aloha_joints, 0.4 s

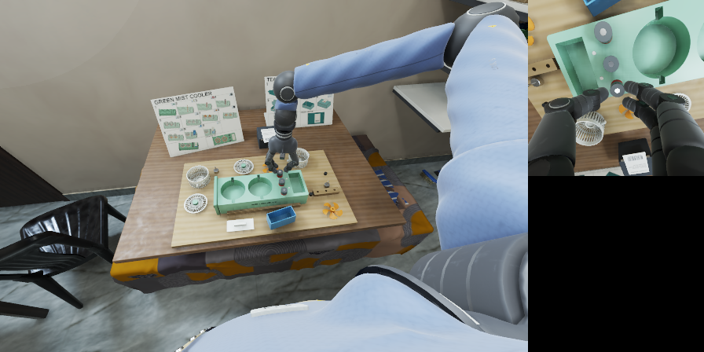R joints 101 47 -117 114 -70 -1 92, 675 -278 940, 0 0 -100, 45 90 0, 24, tips 0 -24 176, 15 22 178, -15 22 178. Torso joints 782. Base. Head -18 50. Camera 130 -30 1593, 61 -19 -77, -30 -95 0
[1.768, 0.816, -2.046, 1.996, -1.219, -0.014, 1.607, 0.15, 0.000, -0.024, 0.176, 0.015, 0.022, 0.178, -0.015, 0.022, 0.178, 0.782, 0.000, 0.000, 0.000, -0.307, 0.868]

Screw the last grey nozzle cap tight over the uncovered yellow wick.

[1.784, 0.809, -2.073, 1.991, -1.200, -0.007, 0.853, 0.16, 0.000, -0.024, 0.176, 0.015, 0.022, 0.178, -0.015, 0.022, 0.178, 0.783, 0.000, 0.000, 0.000, -0.309, 0.867]
